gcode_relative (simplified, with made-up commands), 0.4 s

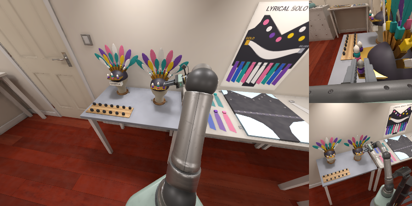R 552 -255 243, 56 76 -34, 80 -59 0, 14. Base. Head -27 40. Camera 8 111 612, 68 -35 -64, -45 -89 0

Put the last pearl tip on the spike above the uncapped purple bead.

G91 G1 X-0.4 Y0.0 Z-8.1 A0.0 B0.0 C0.0 S0.0
